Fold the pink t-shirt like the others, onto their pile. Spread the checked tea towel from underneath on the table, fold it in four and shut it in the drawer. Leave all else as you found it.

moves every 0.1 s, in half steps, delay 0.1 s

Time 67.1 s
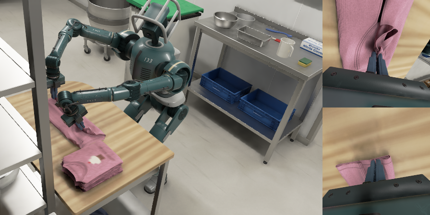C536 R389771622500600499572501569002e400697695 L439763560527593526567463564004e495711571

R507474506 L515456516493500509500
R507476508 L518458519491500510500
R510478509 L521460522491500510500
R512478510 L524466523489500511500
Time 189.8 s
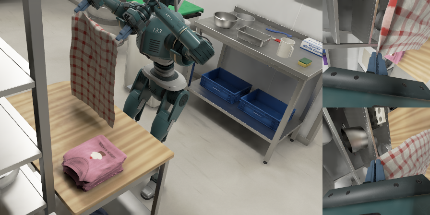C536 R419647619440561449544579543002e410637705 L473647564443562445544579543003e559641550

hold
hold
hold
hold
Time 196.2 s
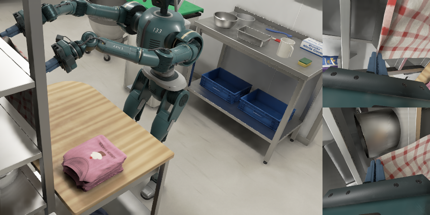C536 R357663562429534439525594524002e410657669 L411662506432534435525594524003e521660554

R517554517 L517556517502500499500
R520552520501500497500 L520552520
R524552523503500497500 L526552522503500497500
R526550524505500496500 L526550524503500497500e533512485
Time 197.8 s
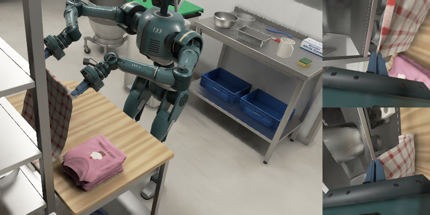C536 R382700586434550444536586535002e402668690 L436699530438550440536586535003e544672544

R534538534508500493500 L535536532506500493500
R536536533508500493500 L536536533508500493500
R535538532506500493500 L536538533508500493500
R534538532506500493500e499504513 L534538534506500493500
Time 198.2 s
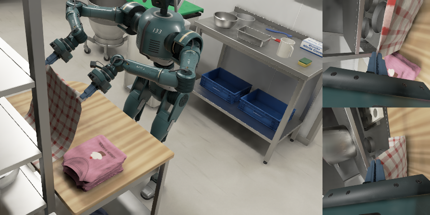C536 R391709594437557447541582539002e401670694 L445708538440557443541582539003e548674544

R534540532506500493500 L534540532506500493500
R533538530506500493500 L534538532506500493500
R533544530506500493500 L534542532506500493500
R532542529507500495500 L533540530504500494500
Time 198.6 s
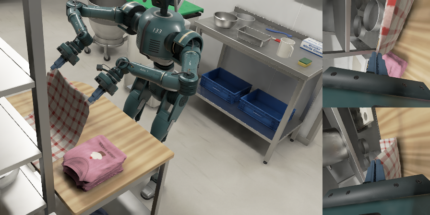C536 R397716600440561449544579542002e401672697 L451715544443561445544579542003e552677543

R533542530507500495500 L532542529504500494500
R533542530504500494500 L533542530506500493500
R531542531504500494500 L531542531506500493500
R530544529506500493500 L533542530506500493500
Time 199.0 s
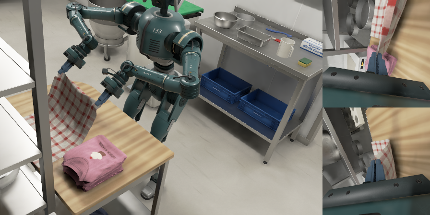C536 R404725606442565451547576545002e401676699 L458724550445565448547576545003e554680543

R530544529506500493500 L532542529506500493500
R532542529506500493500 L532542529506500493500e507510502
R533542530506500493500 L531542531506500493500
R531542531506502493500 L531542531506500493500
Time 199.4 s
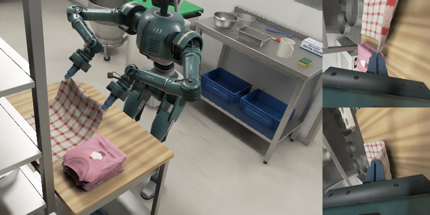C536 R411733613445570454550572548002e401680700 L464732556448570450550572548003e556683544

R531544531506500493500e503514501 L533544530506500493500
R532542529507500495500 L533542530504500494500
R532542529506500493500 L533540530504500494500
R533544530506500493500 L533542530506500493500
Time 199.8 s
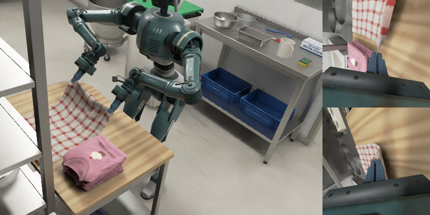C536 R417742619448574457553567551002e401684701 L471742563451573453553568551003e558688544

R531544531504500494500 L533542530506500493500
R530542529504500494500 L532542529506500493500
R531542531506500493500 L533542530506500493500
R533542530507500495500 L531540531507500495500e502516506
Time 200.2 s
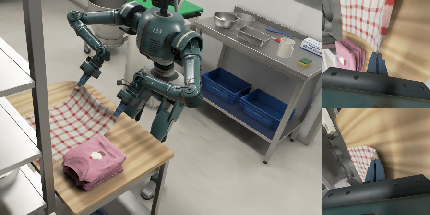C536 R424752626451577460556563554002e402689702 L478751569455578456556563554003e559692545

R533542530507500495500 L531542531506500493500
R533544530506500493500 L531542531506500493500
R533544530505500492500 L533542530506500493500
R532542529506500493500e506520498 L534542532506500493500
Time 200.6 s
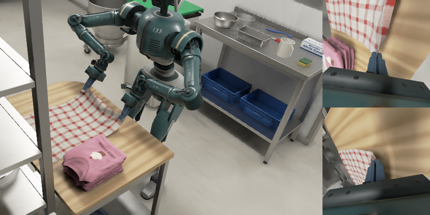C536 R431761632454581463559558556002e403694702 L485759576458581460559558556003e560696546

R532542529506500493500e507520495 L533542530506500493500
R530540529506500493500e508522499 L530540529504500494500
R524534525504500494500e507520502 L526532522505500496500
R517524517503500497500 L519524516503500497500
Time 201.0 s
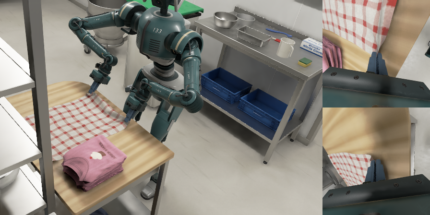C536 R437769638458584467561554558002e405699702 L491768582461584463561554558003e561701548

R509512507 L509512507
L503504503
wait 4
R503500501 L503500501502500499500
R504500505502500499500 L503500503
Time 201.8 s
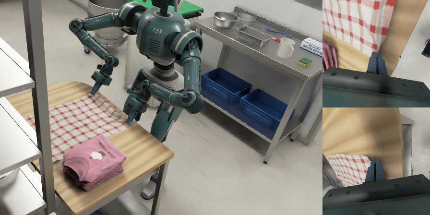C536 R438770639458585467561553559002e405700702 L492769583462585463561553558003e561702548

R507500508 L507500506501500497500
R507502508503500497500 L509502507501500497500
R508502510 L510502509503500497500
R508502510501500497500 L509502507
